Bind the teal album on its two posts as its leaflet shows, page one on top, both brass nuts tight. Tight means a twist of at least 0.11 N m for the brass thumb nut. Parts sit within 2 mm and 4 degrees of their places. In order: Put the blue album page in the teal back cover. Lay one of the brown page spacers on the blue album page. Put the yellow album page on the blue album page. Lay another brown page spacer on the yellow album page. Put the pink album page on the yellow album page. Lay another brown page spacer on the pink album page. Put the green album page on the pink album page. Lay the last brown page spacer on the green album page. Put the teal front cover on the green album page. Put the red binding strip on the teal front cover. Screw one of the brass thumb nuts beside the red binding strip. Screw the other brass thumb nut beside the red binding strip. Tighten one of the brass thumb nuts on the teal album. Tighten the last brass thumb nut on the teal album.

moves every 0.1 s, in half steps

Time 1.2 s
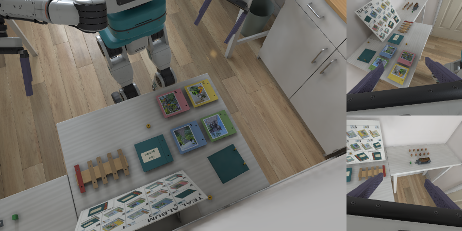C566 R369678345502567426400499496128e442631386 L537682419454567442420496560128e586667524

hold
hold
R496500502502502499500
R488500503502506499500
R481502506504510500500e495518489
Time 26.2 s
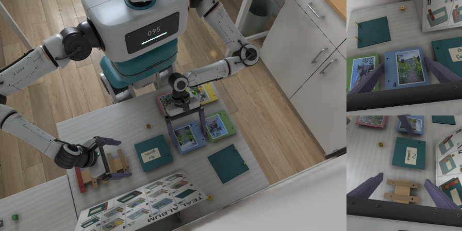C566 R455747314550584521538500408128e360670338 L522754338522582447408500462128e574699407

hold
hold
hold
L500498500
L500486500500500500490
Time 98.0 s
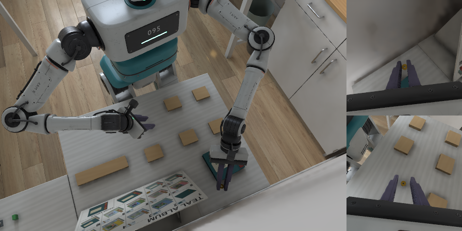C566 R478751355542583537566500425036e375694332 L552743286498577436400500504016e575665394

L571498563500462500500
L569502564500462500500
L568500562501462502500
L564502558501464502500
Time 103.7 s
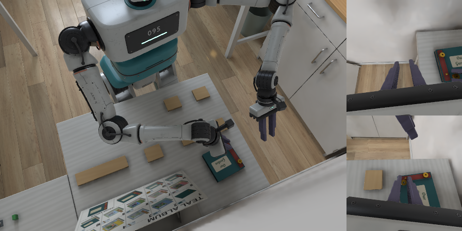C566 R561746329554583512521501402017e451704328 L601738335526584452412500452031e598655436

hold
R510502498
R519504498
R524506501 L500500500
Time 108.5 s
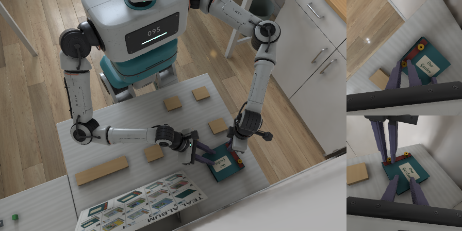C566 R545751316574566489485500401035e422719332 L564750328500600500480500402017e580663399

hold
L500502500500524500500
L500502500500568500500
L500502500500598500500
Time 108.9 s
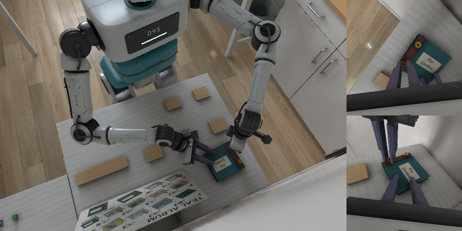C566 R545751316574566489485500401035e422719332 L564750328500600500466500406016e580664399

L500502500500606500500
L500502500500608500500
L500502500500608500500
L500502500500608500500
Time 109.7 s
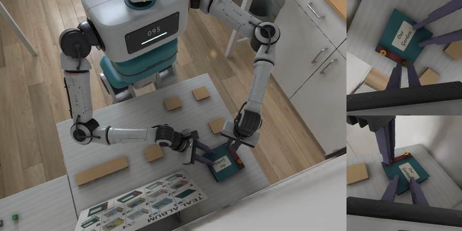C566 R545751316574567489485500401035e422718332 L564750328501600500413501548016e580665399

L499502498501608502500
L500500500500608500500
L500500500500608500500
L500500500500608500500
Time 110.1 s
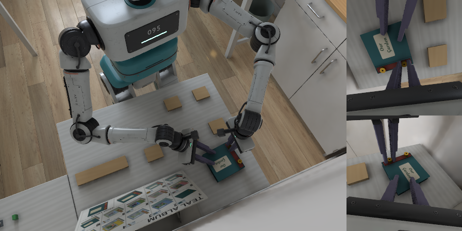C566 R545751316574566489485500401035e422718332 L564750328500600500476500597016e580666400

L500500500500608500500
L500500500500608500500
L500500500500608500500
L500500500500608500500
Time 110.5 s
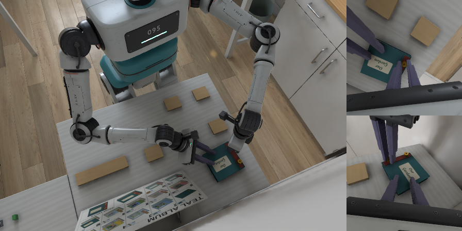C566 R545751316574566489485500401035e421718332 L564750328500600499554500584016e581667400

L500500500502608499500
L500500500502610499500
L500502500500610500500
L500502500500584500512
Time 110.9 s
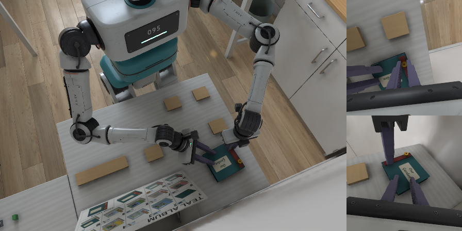C566 R545751316574566489485500401035e421718332 L564750328500600500599500517016e580667400

L500500500500540500500
hold
hold
hold
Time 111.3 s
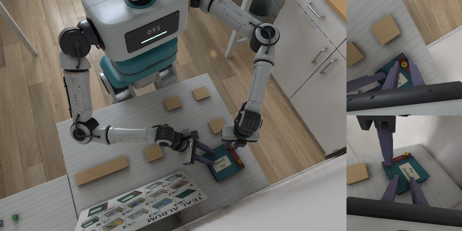C566 R545751316574566489485500401035e421718332 L564750328500600500600500499028e581667400

hold
L500500500500474500500
L500500500500428500500e498490496
Re502508499 L500500500500394500500
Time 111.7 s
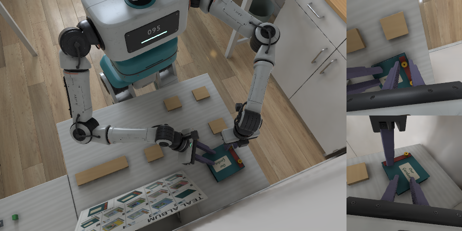C566 R545751316574567489485500401035e421718332 L564750328500600500594500534028e580666400

L500500500500384500500
L500502500500384500500
L501500497500384500500
L500500500500384500500
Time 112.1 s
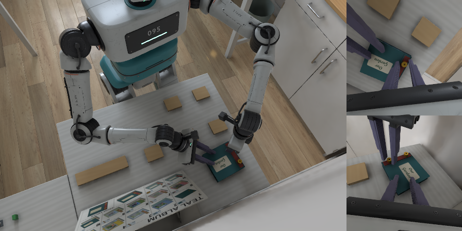C566 R545751316574567489485500401035e422719332 L564750328501600500533500594028e580667399

L500500500500384500500e499494498
L500500500500384500500
L500500500500384500500
L500500500498384501500
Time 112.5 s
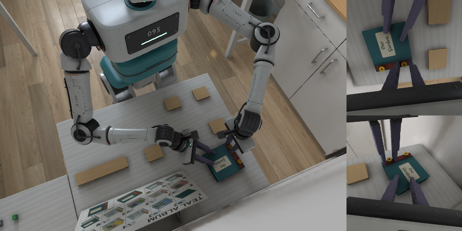C566 R545751316574567489485500401035e422719332 L564750328501600500458500591028e580666399

L500500500498384501500
L500500500500384500500
L500502500500384500500
L502502499500384500500e498490496
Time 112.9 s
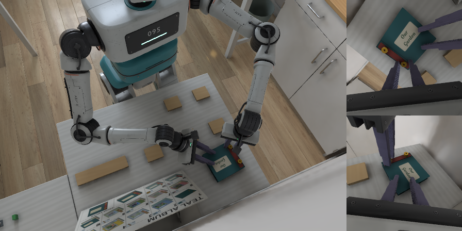C566 R545751316574566489485500401035e422719332 L564750328500600500401500515028e580666399

Re500496500 L502500499500384500500
L499498498500384500500
L500500500500384500500
L500502500500384500500
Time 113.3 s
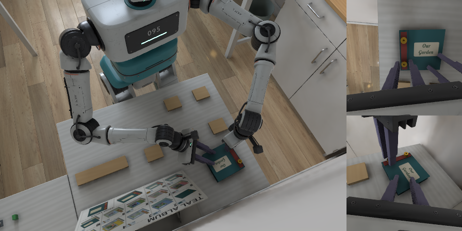C566 R545751316574566489485500401035e422718332 L564750328500600500419500442028e580663399

L500500500500384500500
L498500501500384500500
L500500500500384500500
L502500499500384500500
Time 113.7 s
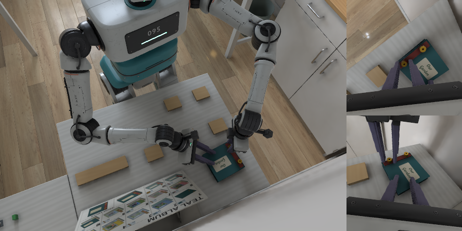C566 R545751316574566489485500401035e422718332 L564750328500600500493500400028e580663399

L502500499502384499500
L500500500502384499500
L500500500500386500500
L500502500500412500500
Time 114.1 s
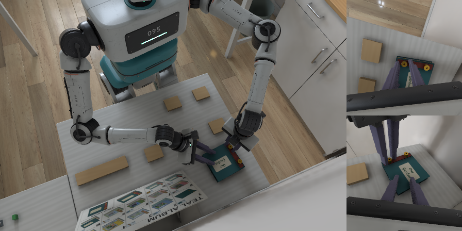C566 R545751316574566489485500401035e422718332 L564750328500600500572500431028e580662399

L500502500500456500500
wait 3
L500500500500500500472
hold
hold
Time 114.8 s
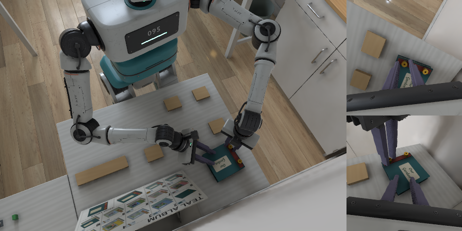C566 R545751316574566489485500401035e422718332 L564750328500600500584500446028e580662399

hold
hold
hold
hold
hold
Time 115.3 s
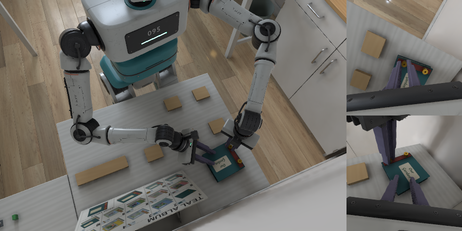C566 R545751316574566489485500401035e422718332 L564750328500600500584500446017e580662399

L500500500500528500500
L500500500500574500500
L500500500500604500500
L500500500500614500500
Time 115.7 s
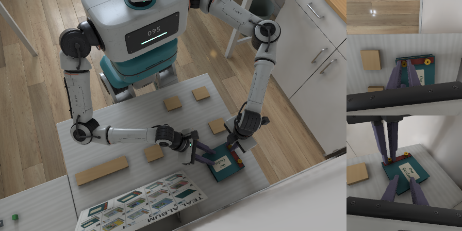C566 R545751316574566489485500401035e422718332 L564750328500600500541500409017e580662399

L500500500500616500500
L500500500500616500500
L500500500500616500500
L500500500500616500500
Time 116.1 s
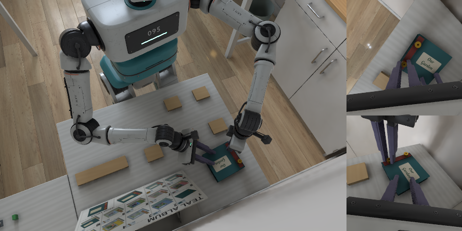C566 R545751316574566489485500401035e422718332 L564750328500600500466500406017e580664399

L500500500500616500500
L500500500500616500500
L500500500500616500500
L500500500500618500500e499496498
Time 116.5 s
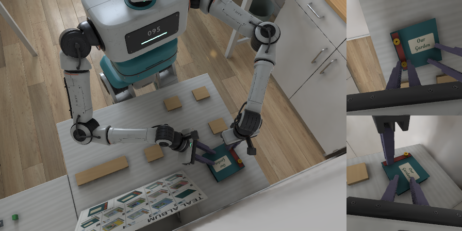C566 R545751316574566489485500401035e422718332 L564750328500600500403500477017e580665399

L500500500500618500500
L499500498500616500500
R500506500 L499500498500616500500
L500500500500616500500
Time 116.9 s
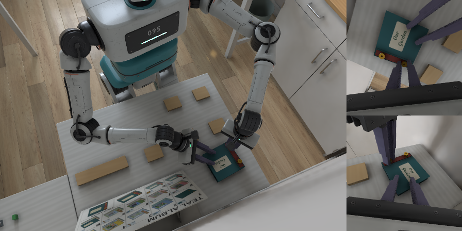C566 R545751316574566489485500401035e422718332 L564750328500600500421500561017e580665399

L500500500500616500500
L500500500500616500500
L499500498500616500500
L499500498500616500500
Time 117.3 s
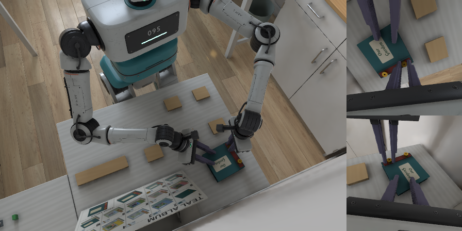C566 R545751316574566489485500401035e422718332 L564750328500600500496500600017e580666400

L500500500500616500500
L500500500500616500500
L500500500500616500500
L500500500500616500500
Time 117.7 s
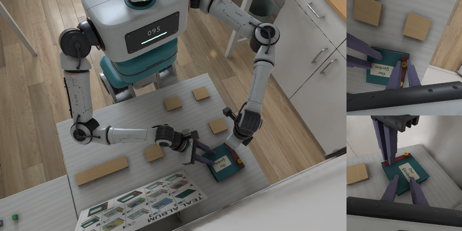C566 R545751316574566489485500401035e422718332 L564750328500600500575500566017e581667400

L500500500500616500500e500494500
L500500500500616500500
L500500500500590500511
L500500500500544500500
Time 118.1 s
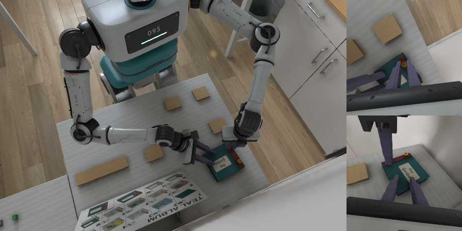C566 R545751316574566489485500401035e422718332 L564750328500600500600500500017e581667400

hold
hold
hold
hold
L502500499500474500500
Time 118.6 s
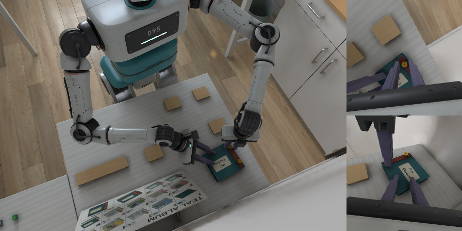C566 R545751316574566489485500401035e422718332 L564750328500600500600500498028e581667400

L502500499500428500500
L501502497500394500500
L499502498500384500500
L500500500500384500500
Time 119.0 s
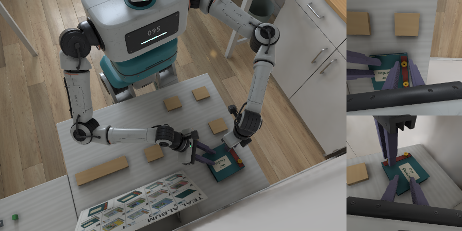C566 R545751316574566489485500401035e422718332 L564751328500600500578500562028e580667400

L500500500500384500500
L500500500500384500500
L500500500500384500500e499492498
L500500500500384500500
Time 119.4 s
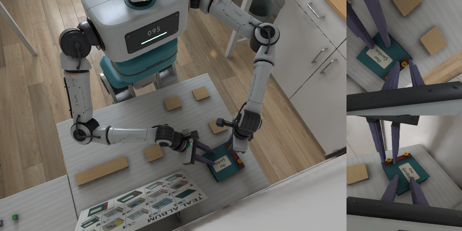C566 R545751316574566489485500401035e422719332 L564750328501600500502500600028e580666399

L500500500500384500500
L500502500500384500500
L500502500500384500500
L500502500498384501500
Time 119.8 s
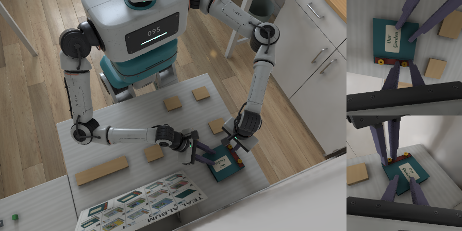C566 R545751316574566489485500401035e422719332 L564750328501600500432500573028e580666399

L500500500498384501500
L502500499500384500500
L502500499500384500500e498492496
L500500500500386500500
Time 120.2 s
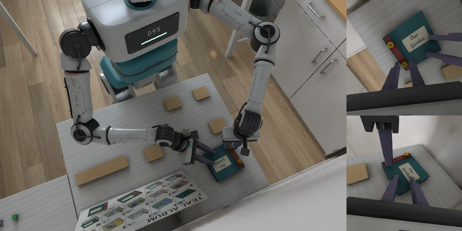C566 R545751316574566489485500401035e422719332 L564751328500600500402500483028e580665399

L500500500500386500500
L500500500500384500500
L500502500500384500500
L500502500500384500500
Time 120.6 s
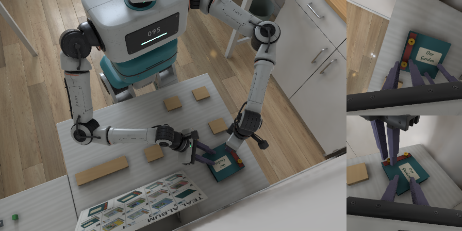C566 R545751316574566489485500401035e422719332 L564750328500600500450500413028e580664399

L502500499500384500500
L501500497500384500500
L499500498500384500500e498490494
L500500500500384500500
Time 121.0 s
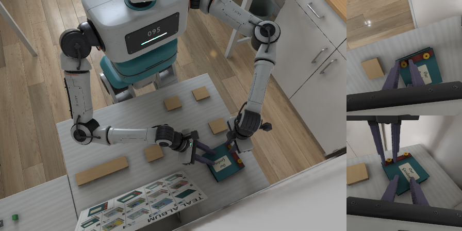C566 R545751316574566489485500401035e422719332 L564751328500600499535499406028e580663399

R498506501 L500500500500384500500
L500502500500410500500
L500500500500456500500
hold
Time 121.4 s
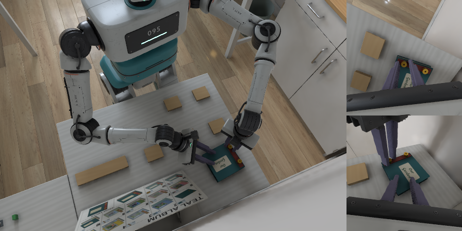C566 R545751316574566489485500401035e422718332 L564751328501600499584499445028e580662399

hold
hold
L499500498500502500472
hold
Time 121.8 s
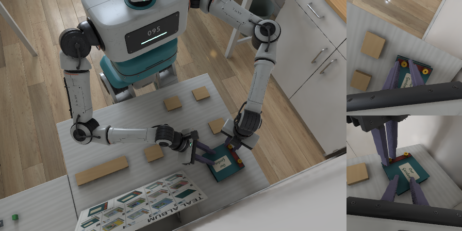C566 R545751316574566489485500401035e422718332 L564750328500600499583499445028e580662399

L500500500
hold
hold
hold
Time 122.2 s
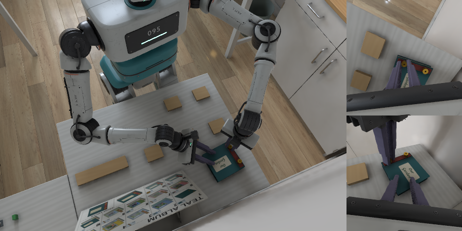C566 R545751316574566489485500401035e422718332 L564750328500600499583499445017e580662399

L502500499500526500500
L502500499502572499500
L502500499502604499500
L500500500500614500500
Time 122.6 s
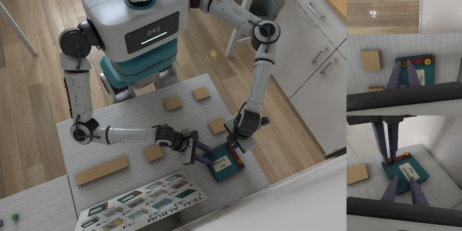C566 R545751316574566489485500401035e422718332 L564750328501600500540500408017e580663399

L500500500501616502500
L500500500501616502500
L500500500500616500500
L500500500500616500500
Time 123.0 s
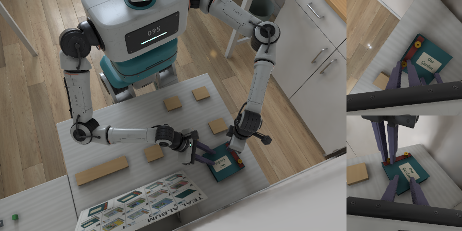C566 R545751316574566489485500401035e422718332 L564750328500600500455500411017e580664399

L500500500500616500500
L500500500500616500500e501496502
L499500498500616500500
L499500498500618500500
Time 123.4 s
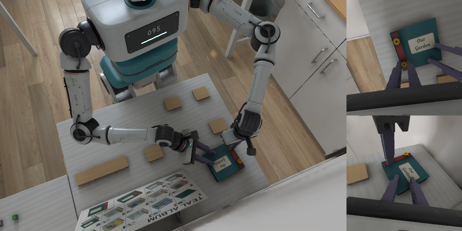C566 R545751316574566489485500401035e422718332 L564750328500600500406500467017e580664399

L499500498500618500500
L499500498500616500500
L500500500500616500500
L500500500501616502500
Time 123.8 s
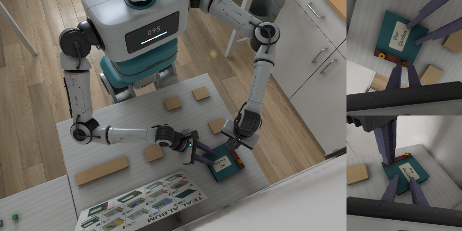C566 R545751316574566489485500401035e422718332 L564751328501600500415501553017e580665399

L500500500501616502500
L498500501500616500500
L498500501500616500500
L499500498500616500500
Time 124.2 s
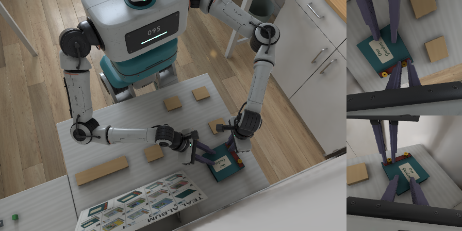C566 R545751316574566489485500401035e422718332 L564751328500600500497500600017e580666400

L499500498500616500500
L499500498500616500500
L500500500500616500500
L500500500500616500500e500496500
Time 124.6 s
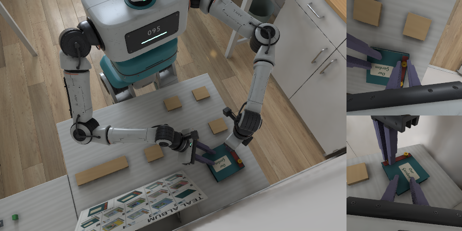C566 R545751316574566489485500401035e422718332 L564751328500600500568500574017e581667400

L500500500500616500500
L500500500500616500500
L500500500502590499511
L500500500502544499500
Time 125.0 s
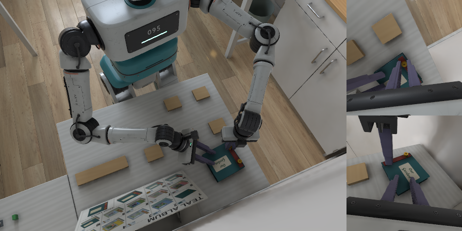C566 R545751316574566489485500401035e421718332 L564751328500600500600500499017e580667400

hold
hold
L502502499500474500500
L502502499500426500500
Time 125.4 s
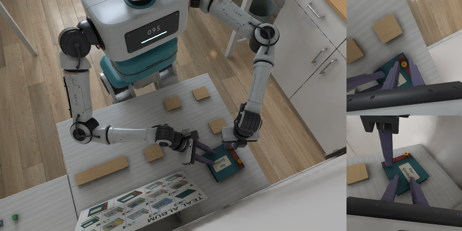C566 R545751316574566489485500401035e421718332 L564751328500600500599500513028e580667399

L500500500500394500500
L500500500500386500500
L500500500500384500500
L500502500500384500500e500490500
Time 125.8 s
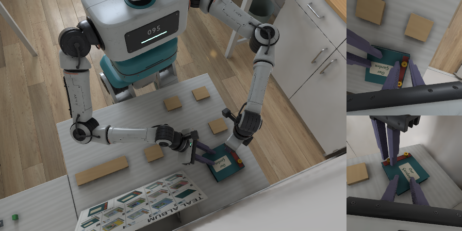C566 R545751316574566489485500401035e421718332 L564751328500600500554500584028e580667399

L500502500500384500500
L500500500500384500500
L502500499499384498500
L502500499499384498500
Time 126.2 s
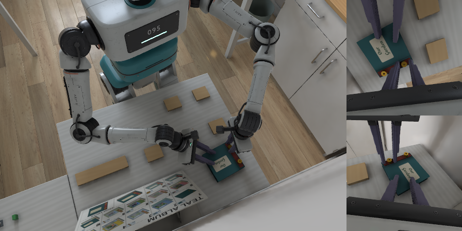C566 R545751316574566489485500401035e421718332 L564751328501600500470500595028e580666399

L499500498498384501500
L499500498498384501500
L500500500500384500500
L500500500500384500500
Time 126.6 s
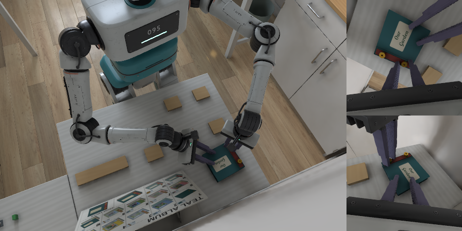C566 R545751316574566489485500401035e421718332 L564751328500600500407500538028e580666399

L500500500500384500500e500490500
L502500499500384500500
L500500500500384500500
L500500500500384500500
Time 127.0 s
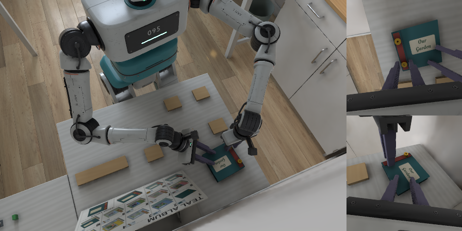C566 R545751316574566489485500401035e422718332 L564751328500600500412500453028e580664399

L500500500500384500500
L502500499500384500500
L500500500500384500500
L500500500500384500500
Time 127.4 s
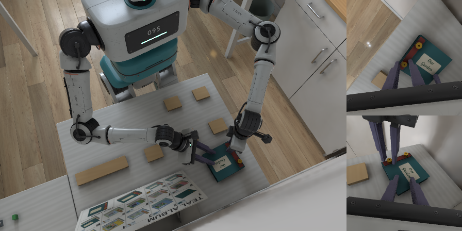C566 R545751316574566489485500401035e422718332 L564751328500600500481500402028e580664399

L500502500500384500500
L500502500500384500500e498492496
L500500500500384500500
L499500498500384500500
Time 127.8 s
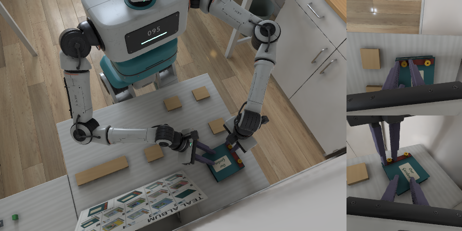C566 R545751316574566489485500401035e422718332 L564751328500600499554499416028e580663399

L500500500500410500500
L502500499500458500500
hold
hold
hold
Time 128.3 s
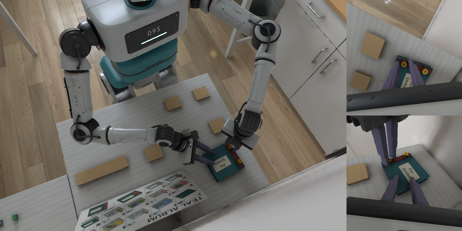C566 R545751316574566489485500401035e422718332 L564751328500600499583499444028e580662399

L500500500500500500472
hold
hold
hold
hold
